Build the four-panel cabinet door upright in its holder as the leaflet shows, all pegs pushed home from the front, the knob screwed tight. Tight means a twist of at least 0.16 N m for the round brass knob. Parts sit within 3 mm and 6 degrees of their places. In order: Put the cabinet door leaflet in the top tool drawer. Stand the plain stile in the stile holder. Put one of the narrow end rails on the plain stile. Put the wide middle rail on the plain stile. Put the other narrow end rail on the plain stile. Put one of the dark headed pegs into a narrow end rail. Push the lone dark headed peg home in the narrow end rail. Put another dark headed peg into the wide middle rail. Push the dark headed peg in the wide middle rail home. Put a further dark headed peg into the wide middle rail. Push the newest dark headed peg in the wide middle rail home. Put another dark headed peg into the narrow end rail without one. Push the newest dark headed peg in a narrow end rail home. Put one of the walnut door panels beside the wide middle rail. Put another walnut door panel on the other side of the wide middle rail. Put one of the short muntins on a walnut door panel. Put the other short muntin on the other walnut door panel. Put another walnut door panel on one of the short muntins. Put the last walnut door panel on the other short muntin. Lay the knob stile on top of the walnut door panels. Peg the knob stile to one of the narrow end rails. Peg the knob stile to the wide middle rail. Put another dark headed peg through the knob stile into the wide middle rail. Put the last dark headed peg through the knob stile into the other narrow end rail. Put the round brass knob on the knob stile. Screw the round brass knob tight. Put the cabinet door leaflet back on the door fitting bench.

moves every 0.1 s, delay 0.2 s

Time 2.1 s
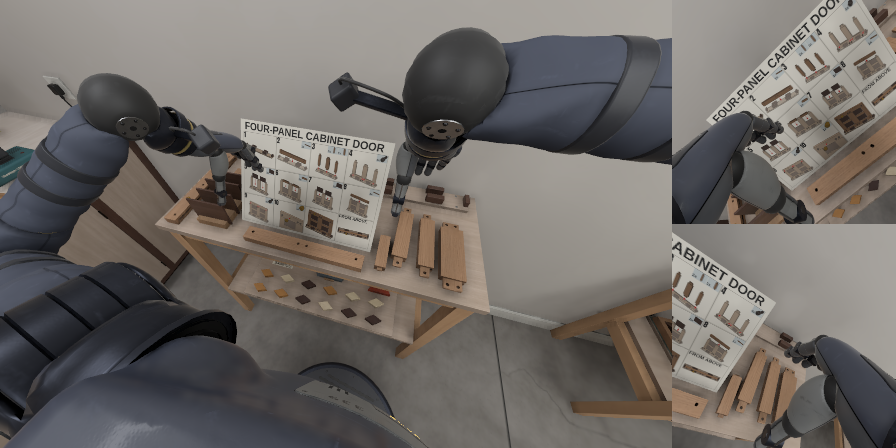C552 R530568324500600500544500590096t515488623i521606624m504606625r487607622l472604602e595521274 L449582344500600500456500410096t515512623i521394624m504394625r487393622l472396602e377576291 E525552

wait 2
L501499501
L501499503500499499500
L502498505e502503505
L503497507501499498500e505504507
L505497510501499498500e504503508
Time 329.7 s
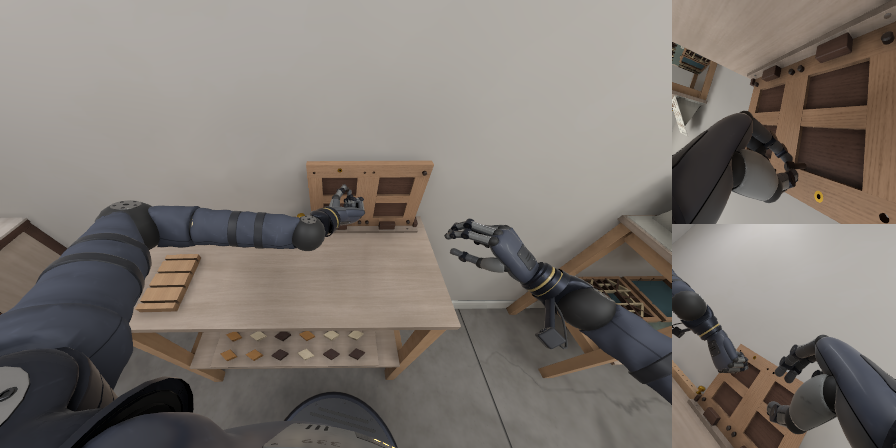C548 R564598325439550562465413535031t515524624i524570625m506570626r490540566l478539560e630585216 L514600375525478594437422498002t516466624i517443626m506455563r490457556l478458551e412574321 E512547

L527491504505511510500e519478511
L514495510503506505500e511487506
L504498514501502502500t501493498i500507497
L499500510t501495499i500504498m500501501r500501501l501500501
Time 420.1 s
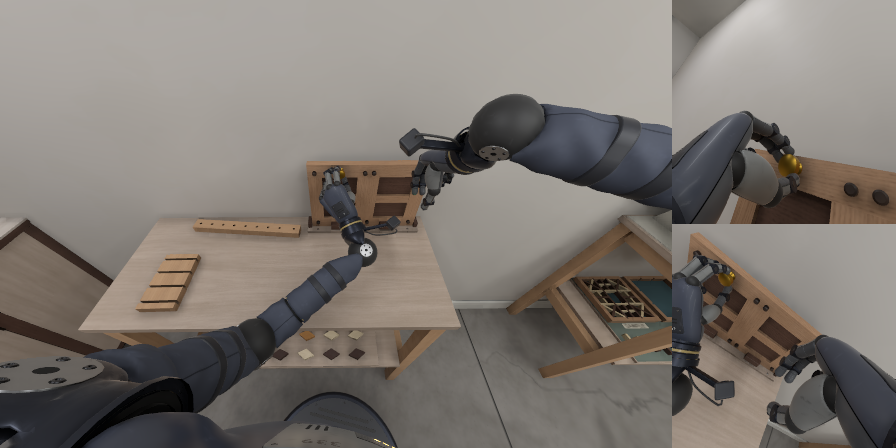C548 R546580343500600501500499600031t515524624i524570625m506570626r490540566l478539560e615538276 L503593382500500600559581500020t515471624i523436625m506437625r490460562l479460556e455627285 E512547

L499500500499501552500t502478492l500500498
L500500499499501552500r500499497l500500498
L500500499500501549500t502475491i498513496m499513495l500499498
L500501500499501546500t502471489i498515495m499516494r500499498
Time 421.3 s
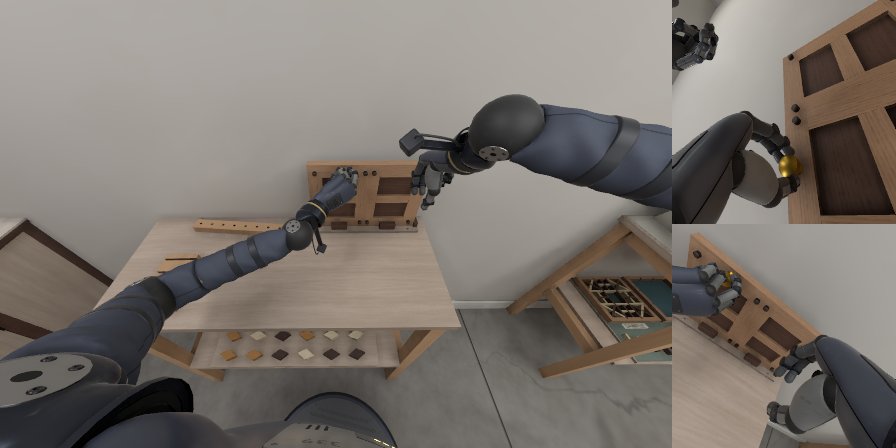C548 R546580343500600501500499600031t515524624i524570625m506570626r490540566l478539560e616538276 L503593382499500600403526499019t516472624i524437625m507438625r490457556l478458551e407604302 E512547

L499501500498500550500t500477492i498511496m499511495
L499501501498500551500t500479493i498510497m499511496
L500500500498501542500
L500500500498500531500e520468515
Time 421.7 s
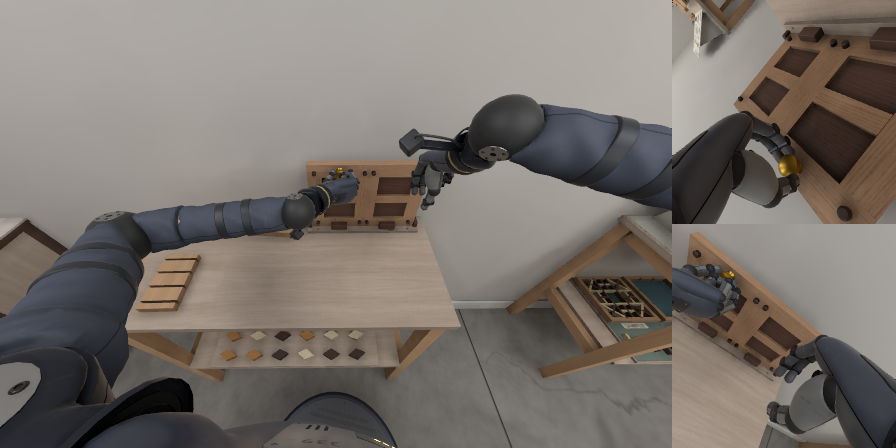C548 R546580343500600501500499600031t515524624i524570625m506570626r490540566l478539560e615538276 L503593382499500600415448499020t515471624i524436625m507437625r490457556l478458551e408570320 E512547

L499500500499500517500
Lt502479493
Lt501478492i498511496m499512495
Lt502475491i498513496m499513494
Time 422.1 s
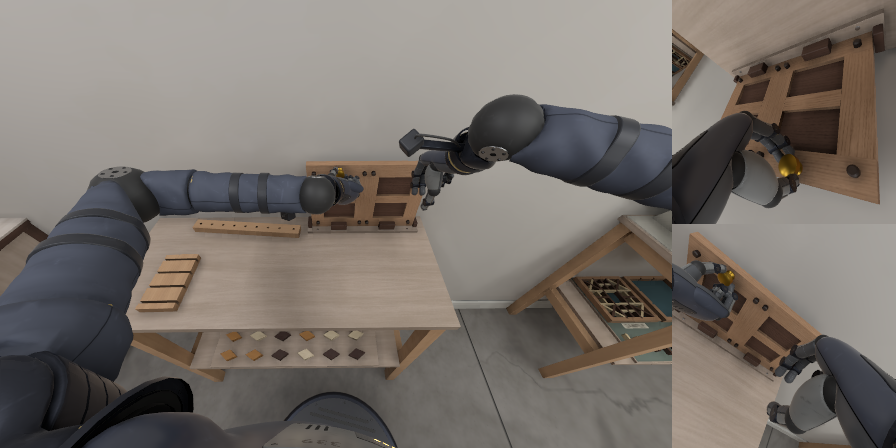C548 R546580343500600501500499600031t515524624i524570625m506570626r490540566l478539560e615538276 L503593382500500600441419500020t515471624i524436625m507437626r490457556l478458551e413562324 E512547

L501500500t502472489i498514495m499515493
L501500500500500502500t503471488i498515494
L500500500500500510500t502474490i498513495m499514494
L500500500499500519500t501478493i498511497m500511496
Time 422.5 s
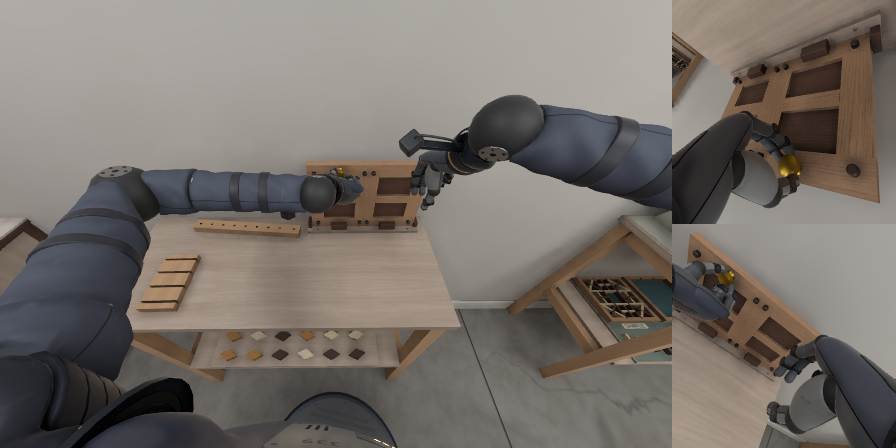C548 R546580343500600501500499600031t515524624i524570625m506570626r490540566l478539560e615538276 L503593382500501600441419500019t515471624i524436625m506437625r490457556l478458551e414562324 E512547

L500500500499500522500t501475491i497513496m500513495
L500500500500500521500t501472489i497515495m500514494
L500500500500500514500t499471488
L499500500i498516494
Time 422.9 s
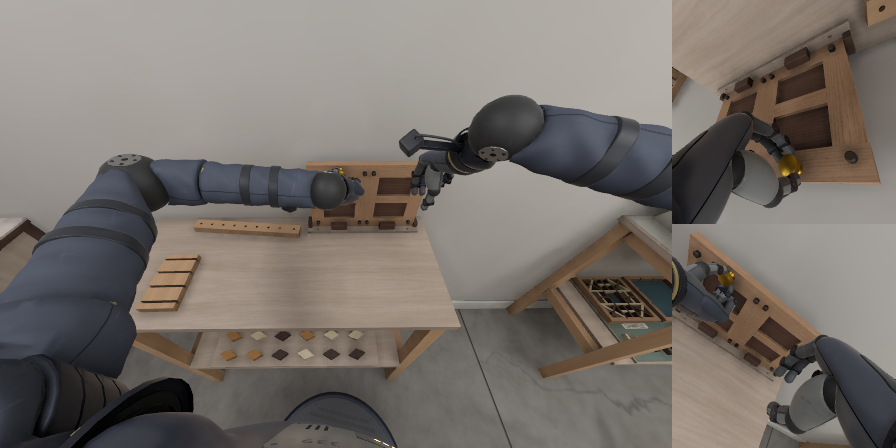C548 R546580343500600501500499600031t515524624i524570625m506570626r490540566l478539560e615538276 L503593382500501600461408501020t517471624i524436625m506438625r490457556l478458551e419557327 E512547

hold
Lt496471488
hold
L500500500500499501500
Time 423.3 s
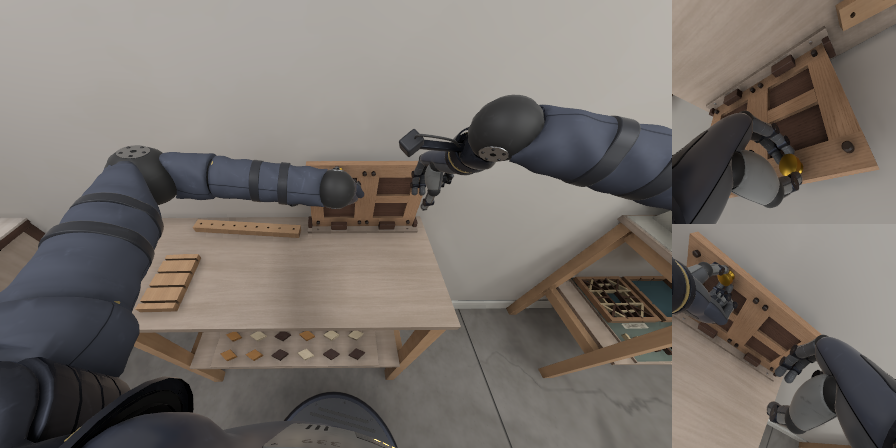C548 R546580343500600501500499600031t515524624i524570625m506570626r490540566l478539560e615538276 L503593382500501600472404501019t519471624i524436625m506438625r490457556l478458551e423555328 E512547

L499500500500500506500
L499500500500500512500
L499500500499500514500t495471488
L500500500499500513500
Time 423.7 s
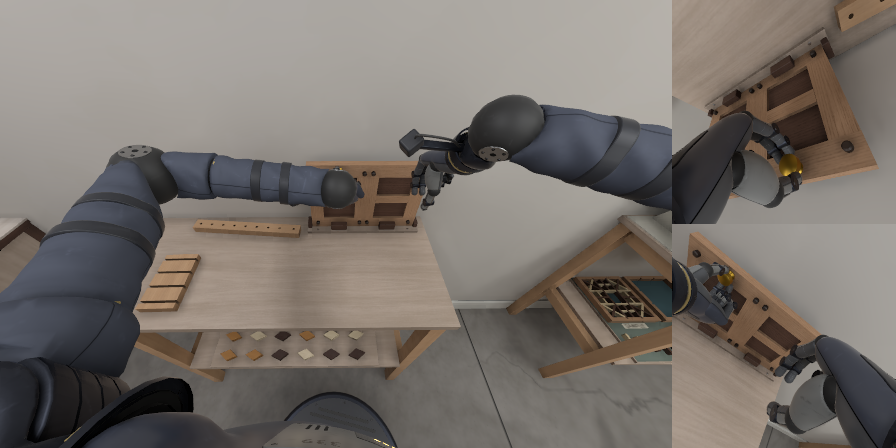C548 R546580343500600501500499600031t515524624i524570625m506570626r490540566l478539560e615538276 L503593382500500600478402500019t519471624i524436625m506438625r490457556l478458551e425554328 E512547

L500500500500500509500
Lt494471488
hold
Lt493471488
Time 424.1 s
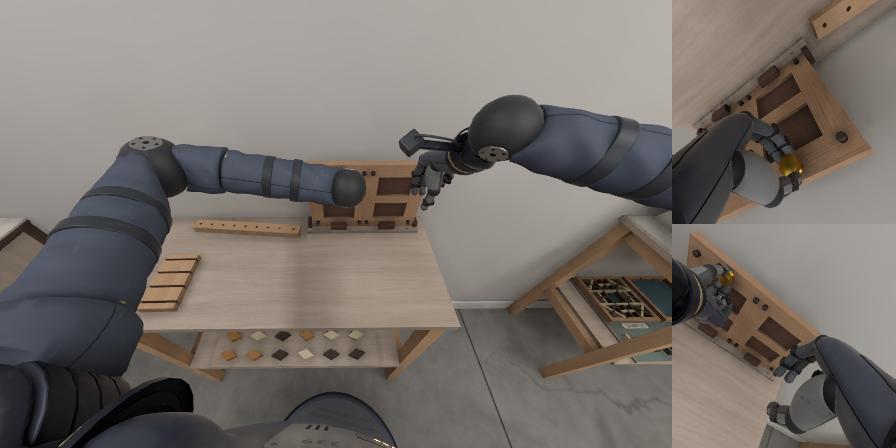C548 R546580343500600501500499600031t515524624i524570625m506570626r490540566l478539560e615538276 L503593382500501600493400501019t519471624i524436625m506438625r490457556l478458551e428552329 E512547

hold
Lt495478492i498512496m500510496
Lt497492498i499504499m500503499
Lt500501500i500499500m500499500
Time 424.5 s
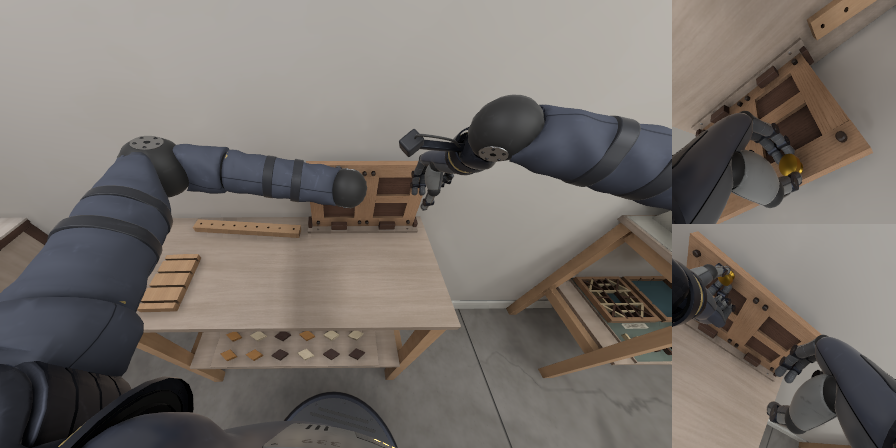C548 R546580343500600501500499600031t515524624i524570625m506570626r490540566l478539560e615538276 L503593382500501600493400501019t519471624i524436625m506438625r490457556l478458551e429552329 E512547

Lt500502500i500498500m500498500
Lt500503500i500497500m500497500
Lt500503500i500496500m500497500
Lt498507500i500494500m501490499r500502503l500501504
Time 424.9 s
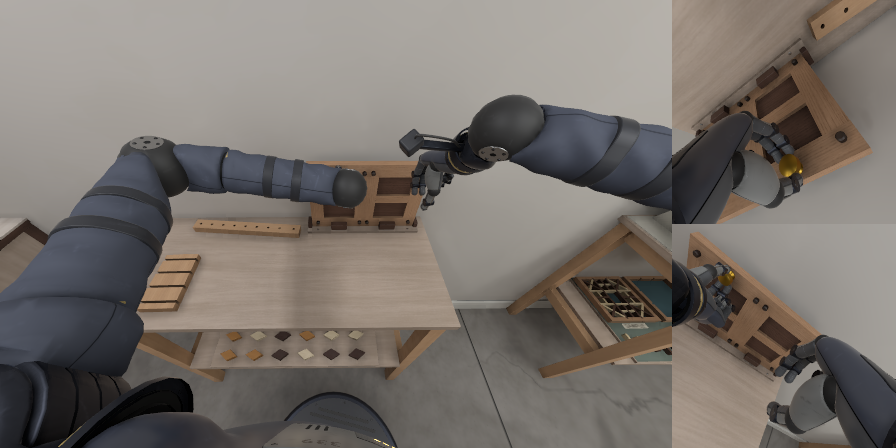C548 R546580343500600501500499600031t515524624i524570625m506570626r490540566l478539560e615538276 L503593382500501600493400501023t519473624i524434625m505436626r490457556l478458551e429552329 E512547

Lt497505500r500501503l500501503
Li500497500m501494500r500502506l501502506
Lt498501500m500499500r500501504l501501503
Ll500500503
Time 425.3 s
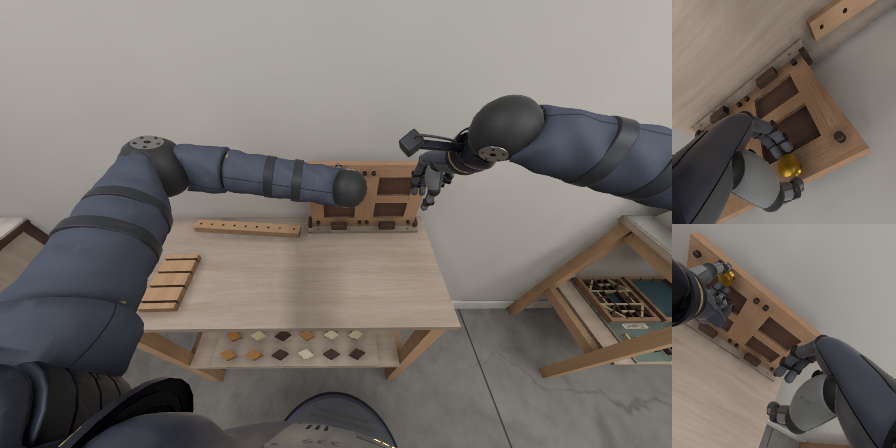C548 R546580343500600501500499600031t515524624i524570625m506570626r490540566l478539560e615538276 L503593382500501600493400501037t517479624i524427625m506426625r490458559l478460554e429552329 E512547

Lr500500502l500500502
Lr500500502
Lr500500502
Lr500500502l501500501
L500500498
L500500488t499500500
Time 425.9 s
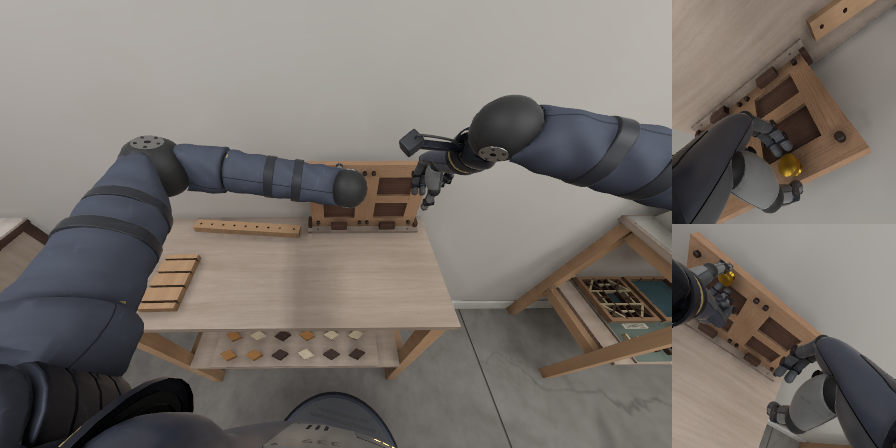C548 R546580343500600501500499600031t515524624i524570625m506570626r490540566l478539560e615538276 L503593382500501600493400501038t516480624i524427625m506426625r490459564l478461558e429552329 E512547

L500500478500499499500r500501501
L497498479499494496500
L494496485498488492500
L491495492498483489500e505502501
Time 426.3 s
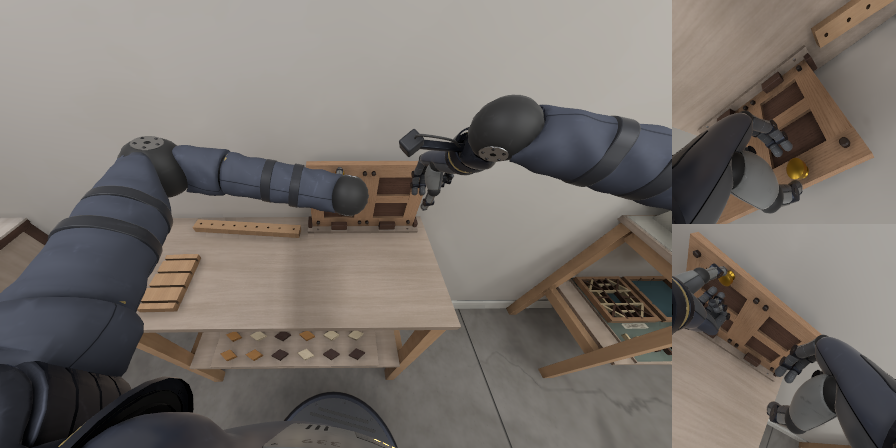C548 R546580343500600501500499600031t515524624i524570625m506570626r490540566l478539560e615538276 L503593376498501600492400501038t515480624i524427625m506426625r490460566l479461559e429552329 E512547

Re500500500 L489494497497479486500e504501501
L487493500497477484500
L486492500497476484500
L485491500497476483500
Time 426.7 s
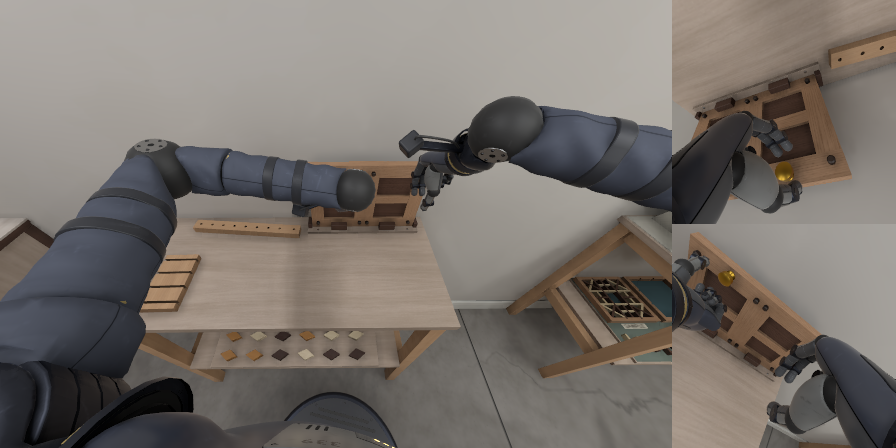C548 R546580343500600501500499600031t515524624i524570625m506570626r490540566l478539560e615538276 L497591373472508596473404501038t515480624i524427625m506426625r490460566l479461559e430553329 E512547

L486491500497476483500
L486491501497476484500
L486491501497476484500
L485491501497476483500
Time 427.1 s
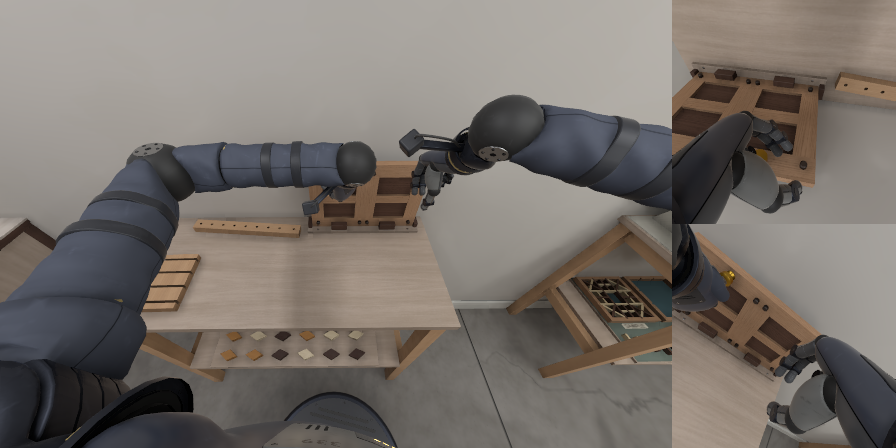C548 R546580343500600501500499600031t515524624i524570625m506570626r490540566l478539560e615538276 L490588372444524579451413491038t515480624i524427625m506426625r490460566l479461559e430555329 E512547

L484491501496476483500e493498499
Re500501500 L484491501496476484500e491489498
L484491502497476484500e488488497
L483491502497476483500e486486496
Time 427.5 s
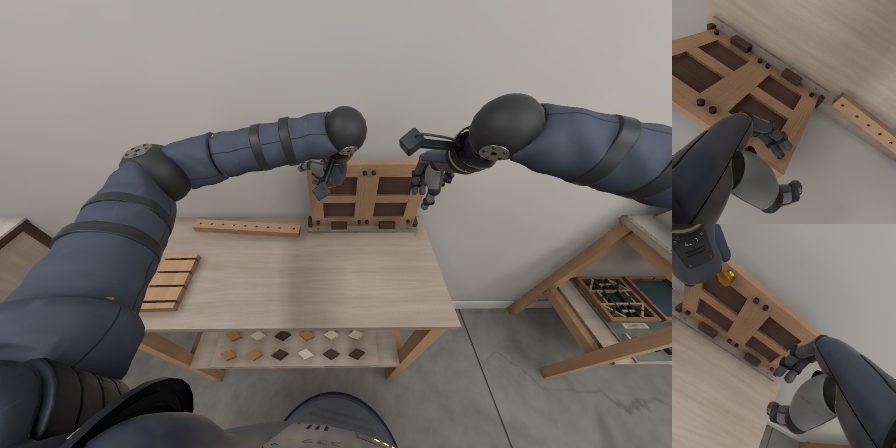C548 R546580343500600501500499600031t515524624i524570625m506570626r490540566l478539560e615538276 L483584372428544553437427475038t515480624i524427625m506426625r490460566l479461559e427555329 E512547

L483492501497476483500e484489495
L482490501497476484500e484498495
L482491502496476484500e485501495
L481492502496476483500e483502494
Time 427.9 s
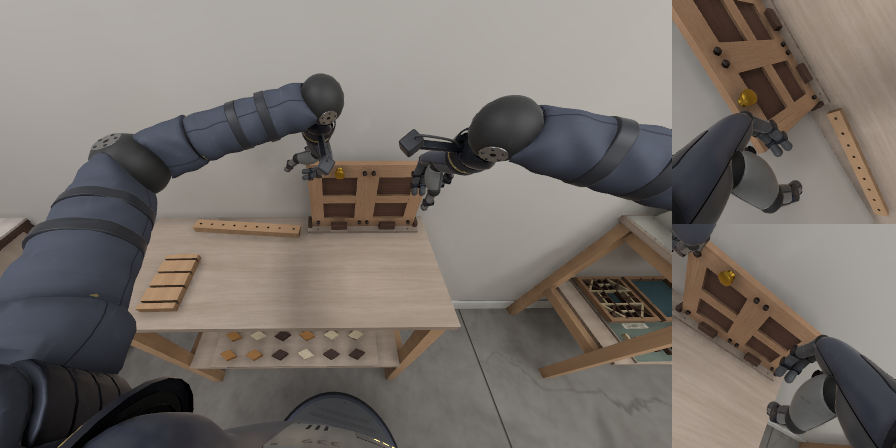C548 R546580343500600501500499600031t515524624i524570625m506570626r490540566l478539560e615538276 L475582371428565523433442454038t515480624i524427625m506426625r490460566l479461559e421550327 E512547

L481491501497476483500
L480492500497476484500
L480492501497476484500
L480492501497476484500
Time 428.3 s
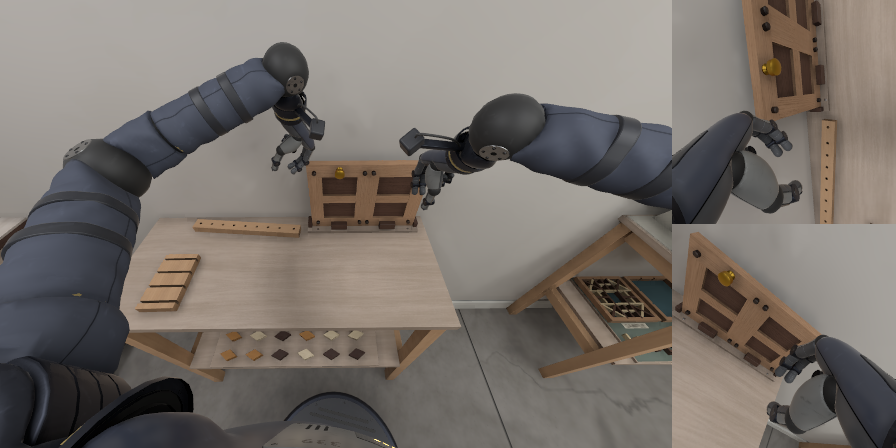C548 R546580343500600501500499600031t515524624i524570625m506570626r490540566l478539560e615538276 L467578371446584491443456431038t515480624i524427625m506426625r490460566l479461559e412551324 E512547

L481493500496477484500
L482493500497479485500
L484494500498482487500
L488496499498486490500
